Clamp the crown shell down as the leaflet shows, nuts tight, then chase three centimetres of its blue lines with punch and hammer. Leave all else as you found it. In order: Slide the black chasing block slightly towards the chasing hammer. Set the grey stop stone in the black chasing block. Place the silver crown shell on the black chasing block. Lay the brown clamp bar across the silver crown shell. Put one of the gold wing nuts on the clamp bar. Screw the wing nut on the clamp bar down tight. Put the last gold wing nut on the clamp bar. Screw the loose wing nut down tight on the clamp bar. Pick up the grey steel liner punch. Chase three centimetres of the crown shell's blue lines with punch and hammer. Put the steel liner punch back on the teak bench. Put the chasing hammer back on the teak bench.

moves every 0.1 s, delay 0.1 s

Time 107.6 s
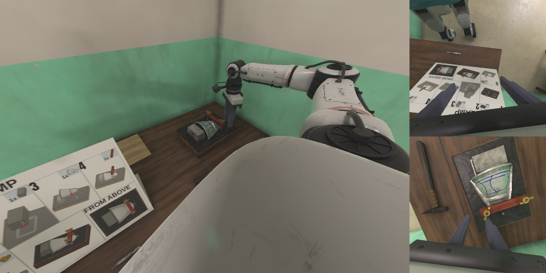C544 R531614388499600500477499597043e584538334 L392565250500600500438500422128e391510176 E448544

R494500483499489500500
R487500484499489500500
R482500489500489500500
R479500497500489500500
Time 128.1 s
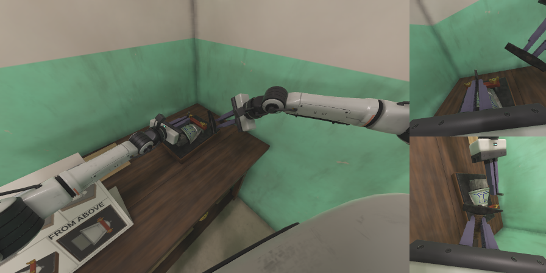C544 R512596368445569547477433571016e614542295 L479601382549526583582518446007e410569262 E478544

R475486515511482500500
R481488512509486500500
R490493506506492501500
hold
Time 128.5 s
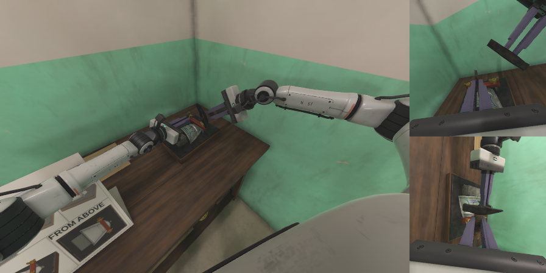C544 R502591375433562541462424553016e608543301 L479601382549526583582518446007e410569262 E478544

R501499500
hold
hold
R500499499e498505501
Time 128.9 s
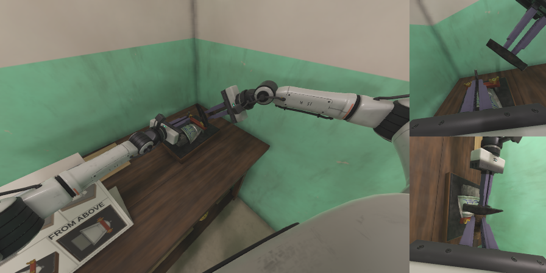C544 R502591375433561542462423552016e607544301 L479601382549526583582518446007e410569262 E478544

Re499513499
R500500499e499517498
R500500500500500500500e498519498
Re497520498
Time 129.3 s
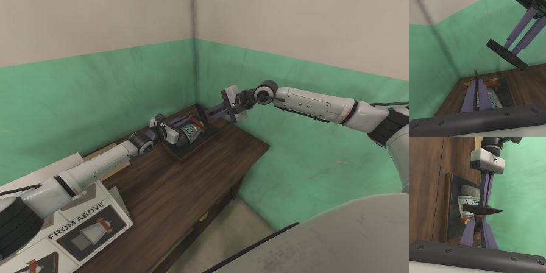C544 R502591375433562541462423552016e607548301 L479601382549526583582518446007e410569262 E478544

Re495522498
Re495522497
Re494521497
Re493522497
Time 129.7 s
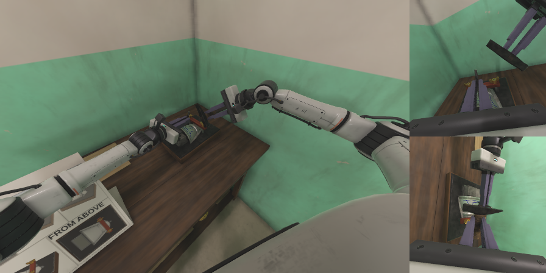C544 R502591375433562541461424552016e605558300 L479601382549526583582518446007e410569262 E478544

Re491525496
Re488526496 L500500500
Re486526496
Re483527496
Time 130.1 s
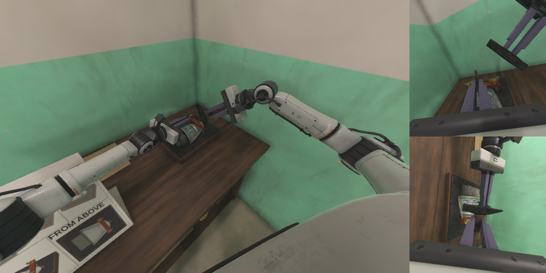C544 R502591375433562541462424552016e601568298 L479601382549526583582518446007e410569262 E478544

Re480528495
Re477528495
Re475527495
R500499500500500500500e472525495
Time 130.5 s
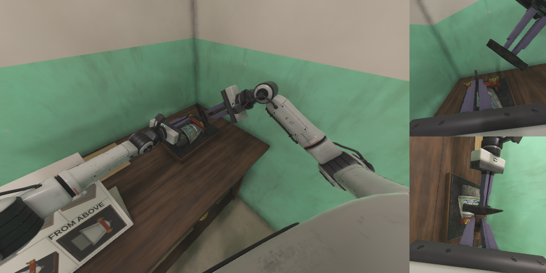C544 R502591375433562541462424552016e593581296 L479601382549526583582518446007e410569262 E478544

Re469524495
Re469521495
hold
R499499499
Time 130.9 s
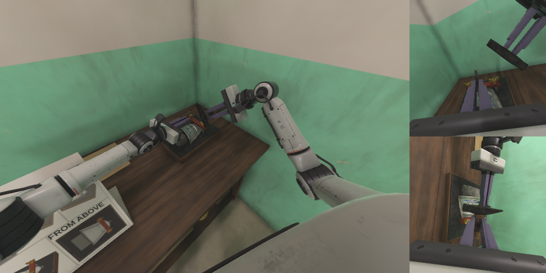C544 R502591375433562541462424552016e580591294 L479601382549526583582518446007e410569262 E478544

Re497501499
hold
hold
R497494504503501505500
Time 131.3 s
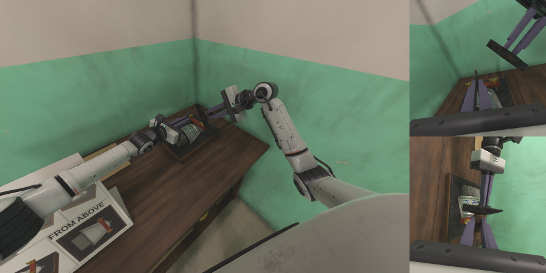C544 R502591375433562541461424552016e578592293 L479601382549526583582518446007e410569262 E478544

R493488507506502510500
R490483510509503514500
R488479512511503517500
R488477513512503519500
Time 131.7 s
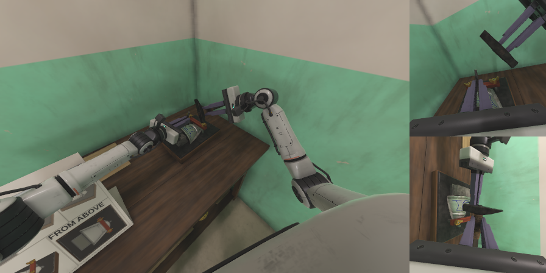C544 R499586379426545549476413544016e577596290 L479601382549526583582518446007e410569262 E478544

R488477513512504519500
R488477513513504519500e478516483
R489476512513504519500e475514485
R490477512512504519500
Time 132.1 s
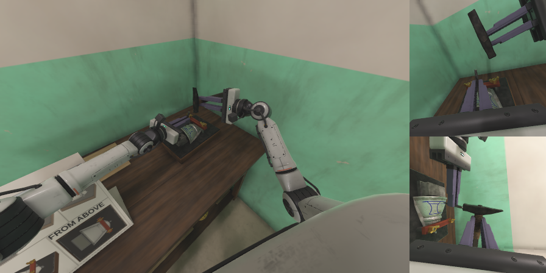C544 R493576385420512559505404526016e570603283 L479601382549526583582518446007e410569262 E478544

R491478511511504518500
R493481509509503515500
R495485507507503512500
R497491504504502507500
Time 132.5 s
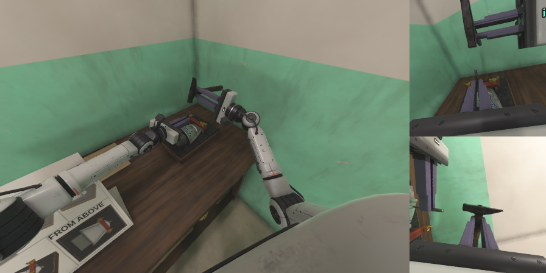C544 R490567389424483563530405511016e559606279 L479601382549526583582518446007e410569262 E478544

hold
hold
hold
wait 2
L499501500
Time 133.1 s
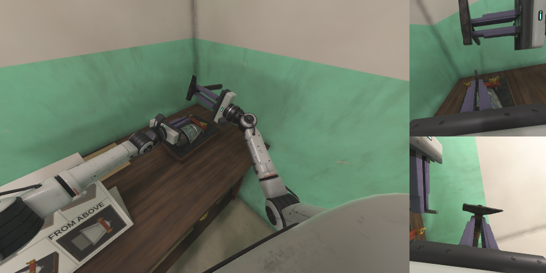C544 R490566390426479563534406508016e556606279 L479601382549526583582518446007e410569262 E478544

L499502499
L499503499
L499504499
L499505499
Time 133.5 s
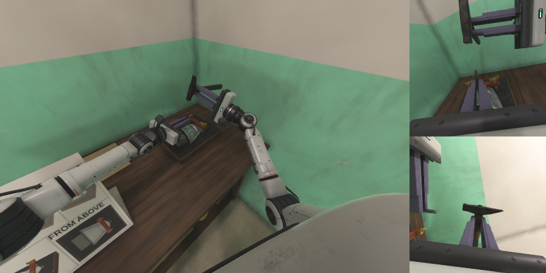C544 R490566390425479563534406508016e556606279 L479602382549526583582518446007e410569262 E478544

L498505499
L498504499
L498504499
L499504500
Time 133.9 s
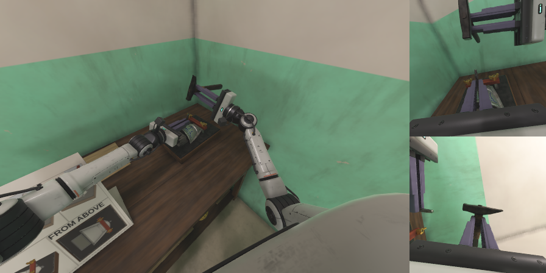C544 R490566390425479563534406508016e556606279 L478604382549526583582518446007e410570261 E478544

L499504500
L500500500
hold
L500500500500500500500
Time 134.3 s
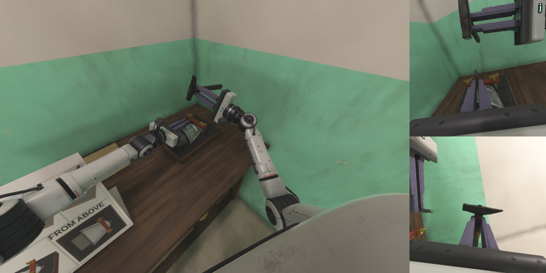C544 R490566390425479563534406508016e556606279 L478605382549526583582518446007e410570261 E478544

hold
hold
hold
L499502500
R499508500499499499500 L498504499500499500500
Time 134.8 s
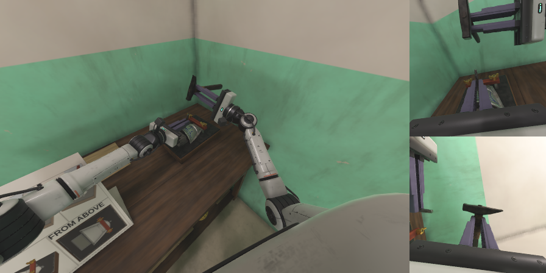C544 R490566390425479563534406508016e556606279 L478605382549526583582518446007e410570261 E478544

R492553507495497494500
R486601514490496489500e494499502
R489583511492497491500e492498503
R498492496500499499500e503501499
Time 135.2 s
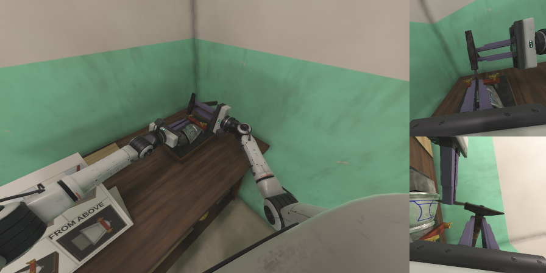C544 R487590395423487563528405515022e555606279 L477605382548525584583518447007e410572261 E478544

R504424483506501504500e512503497
R508414485508503506500e510500500
R506455493504501503500e505498503
hold
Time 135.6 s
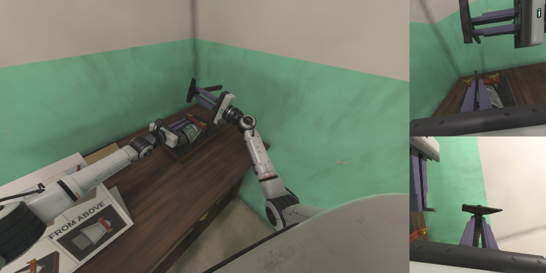C544 R489566390426479563534406508016e556607279 L478605382549525584582518446007e410572261 E478544

hold
R500498500501500501500
hold
R499500501500500500500 L499503500499500501500
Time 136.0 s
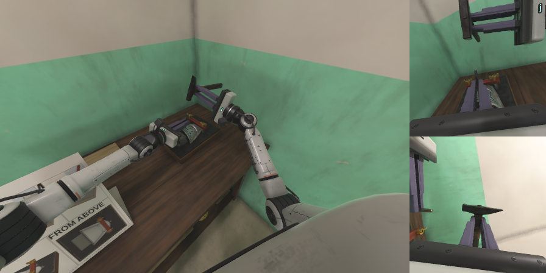C544 R489566390425478563534406508016e556606279 L478605382549525584582518446007e410572261 E478544

R496499503498500499500 L500500501497500502500
R493498505496500499500 L501497501495499502500
R492498505496499498500 L500497502495500499500
R493498504497499498500 L497498504496500496500
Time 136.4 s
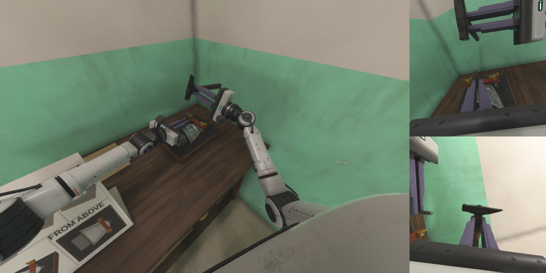C544 R487566391425482563532406512016e556605280 L478604382548530583582517446007e410569262 E478544

L494503503497499497500
R498511502498500499500 L497505500
R496560507494498494500 L498504499
R494609513489495488500e500499501
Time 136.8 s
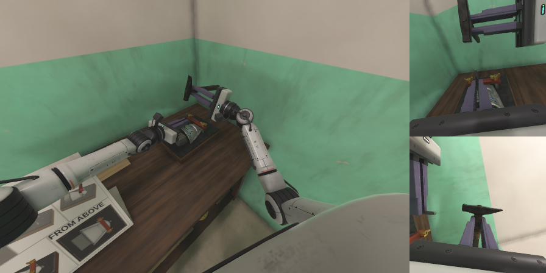C544 R485570393423488563529406517016e556604283 L477604383549530582583512446007e410564264 E478544

R497569508
R498472492502501502500
R499411483509504507500e503503497
R503420489509504507500 L499504500499500501500
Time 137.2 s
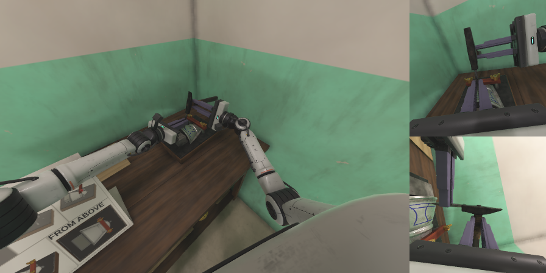C544 R485580394422492563527406521017e557604282 L477605383549530582583512446007e410564264 E478544

R502467496
hold
R500498500
hold
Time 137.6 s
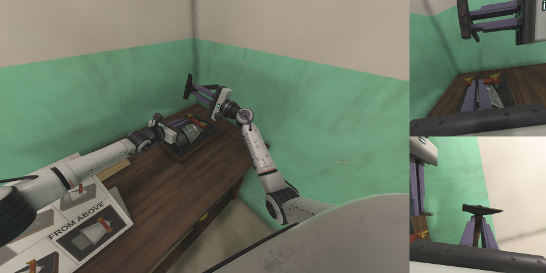C544 R486565392424485564531406515016e557604282 L477604383549530582583513446007e410563264 E478544

hold
R496499503500500499500 L500500500
R493499506499500497500 L502498501498500500500
R493500506498500496500 L504498501497501497500
R494500505498501496500 L497499503496500496500
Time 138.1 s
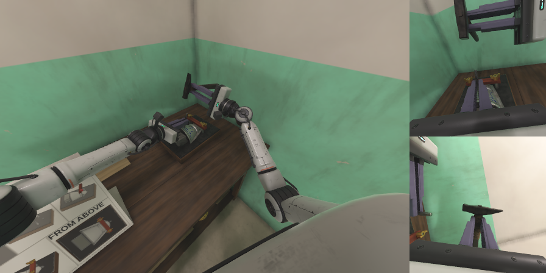C544 R484565393424487564529406515016e556603284 L477604383549532581583512446007e410562265 E478544

R497499504499501498500 L492501503
R499509502499499499500 L494504501499500499500
R499563505493497493500e505503496 L499505499
R499617509488495487500e504503496
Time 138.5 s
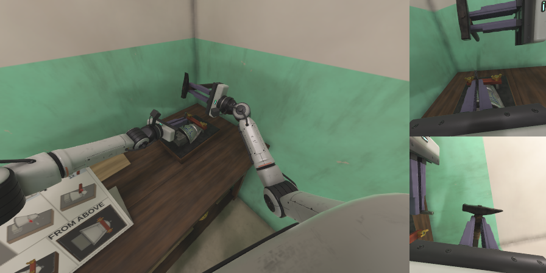C544 R483567395424492564525405518016e556602286 L476604384551532580583506445007e412553268 E478544

R499556503495497495500e502502497
R497448491504501504500e501499501 L500505499499500501500
R495406487509504506500e497498503
R501436495507504504500
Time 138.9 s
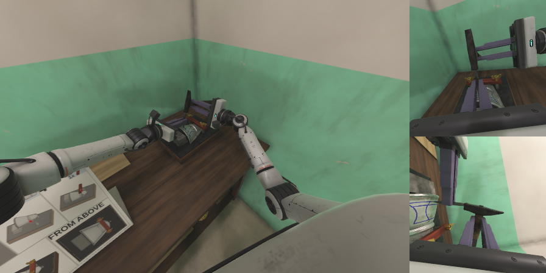C544 R482582396422498562522405524016e557603285 L475604384551532580583506445007e411553268 E478544

R501483499502501501500
hold
L499505499
hold
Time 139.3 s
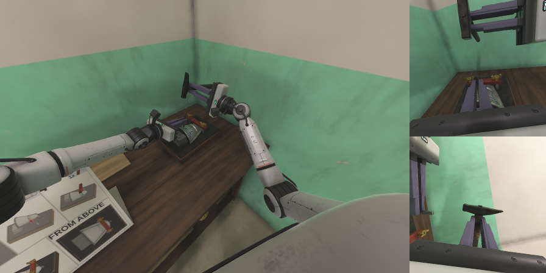C544 R483566395424492565526405518016e556602286 L475604384550532580583506445007e411553268 E478544

hold
R497499503499500499500 L500501500
R494500506498500497500 L501498501
R492500506498501496500 L501499502496500498500
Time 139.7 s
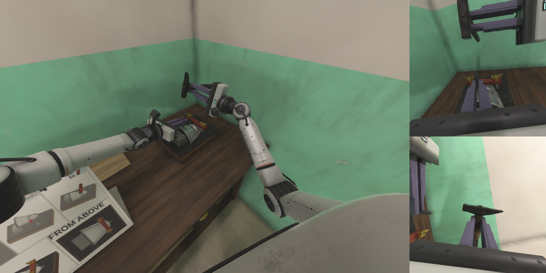C544 R482566395424493565525405518016e556601287 L475604385550533580583506445007e411552268 E478544

R493500505499501497500 L498499503495500495500e515471511
R497499503499501499500 L494501503
R500511501498500498500 L496505500
R502568502493496492500e510504494
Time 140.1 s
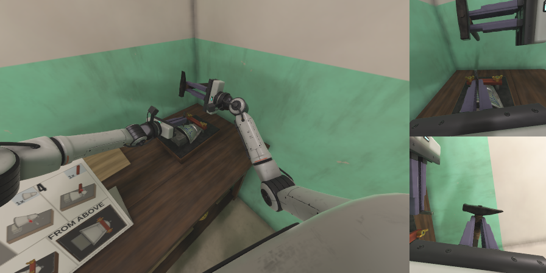C544 R480566398425498566521404521016e554599290 L474604386552535578584500445007e416544271 E478544

R504617503488494488500e512505492
R502536501497499497500e505503496
R493428493507503505500e493497504
R492409493510504507500e490495508
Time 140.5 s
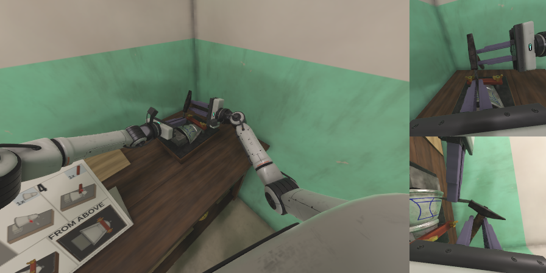C544 R481589400423508563514405529021e556601288 L474605386552534579584500445007e415545271 E478544

R500454498e495496506
hold
hold
hold
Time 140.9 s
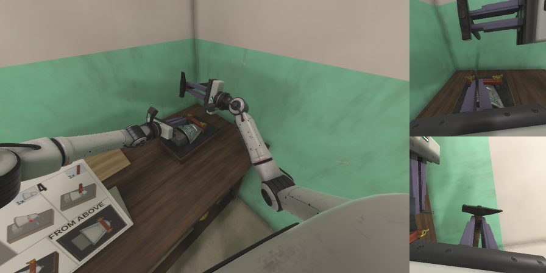C544 R480566398425498566520404521016e554599290 L474604386552534579584500445007e415545271 E478544

hold
R497499503498499500500 L500501500
R494500506496499499500 L500498501
R493500506496499499500 L498498503497500498500
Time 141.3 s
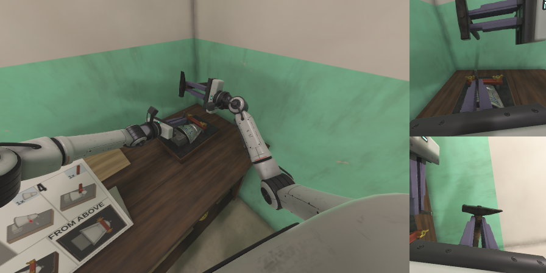C544 R479566399424500565520405523016e554599291 L474604386552535578584500445007e416545271 E478544

R493500505496499499500 L496500504495500496500
R496499503 L497502502497500497500
R500511501498500499500 L499505499
R505573499493497492500e510509490 L499504499
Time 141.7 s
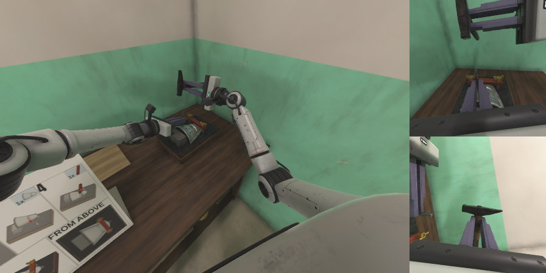C544 R477566401423504564518406528016e552596294 L473605387553536577583494445007e420541273 E478544

R509615498488495488500e513510488
R503523500498499499500e503503496
R490421497508503506500e489493508 L500504499
R489413498510503506500e488491511
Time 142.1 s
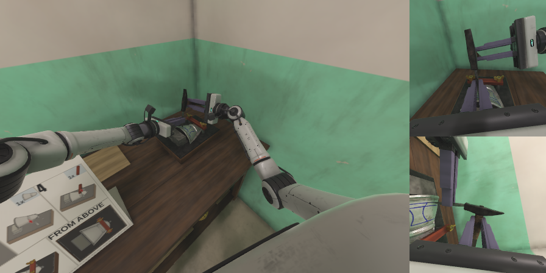C544 R478583401422511562514407533016e555598291 L473605387553535577583494445007e419542273 E478544

R498463499504501502500
hold
hold
R497499503500500498500 L500501500
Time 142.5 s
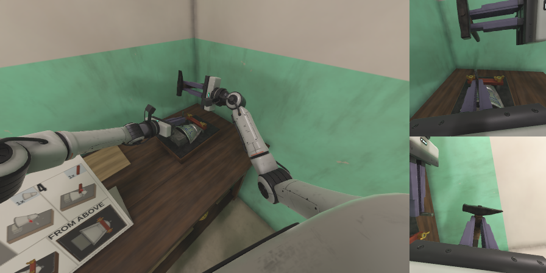C544 R477566400424504564518406527016e552596294 L473605387553535577583494445007e419542273 E478544

R495500507499501497500 L501498501499500500500
R494501507498501496500 L498498504497500498500e506498502
R494501505498500496500 L496499505495500496500
R497500503499500498500 L497503501497500497500
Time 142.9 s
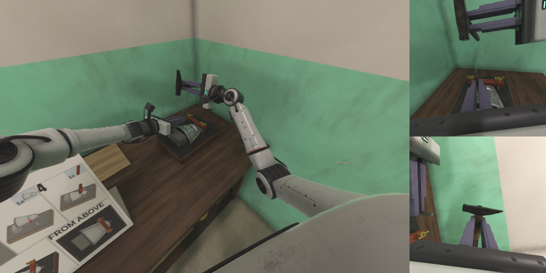C544 R474567403424510565513405529016e551594296 L472604388554537576583490446007e421541273 E478544

R501511501499500499500 L499505498
R509573496492497493500e513511490 L500505498
R515614493487495488500e517514486 L500505498499500500500
R504523499498499498500e504504496
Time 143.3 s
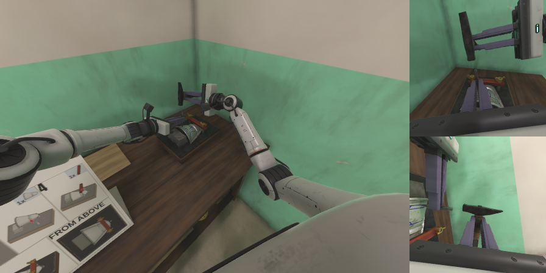C544 R477588403424522561504408538017e553594296 L472605388555536576583488446007e422543274 E478544

R486423501508502506500e487490511
R485414502510503506500e486488513
R496463501
R501497500 L500505499
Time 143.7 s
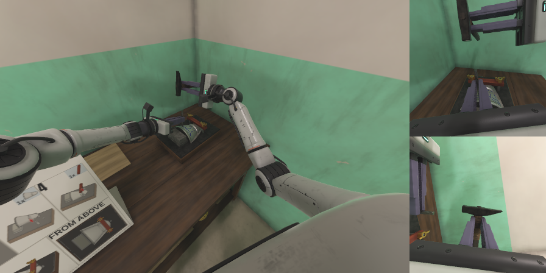C544 R474567404425511565512406530016e551593297 L472605388555536576583488446007e422542274 E478544

hold
R499499500 L500504499
R496500503499500500500 L501501500e499502500
R494501505497500499500 L500498501499500500500
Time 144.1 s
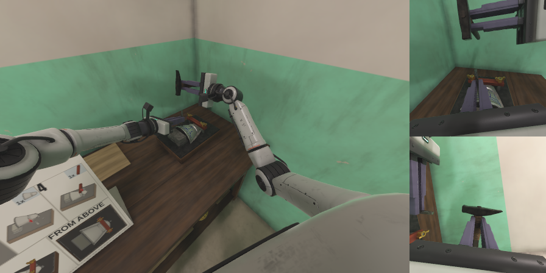C544 R474567404425511565512405530016e550592298 L472605388555537575583488446007e422542274 E478544

R492501506496500498500 L497498503497500497500
R493500505496500498500 L496500504496500495500
R496500503 L498503501497500497500e504507502
R501512499498500499500 L500506498
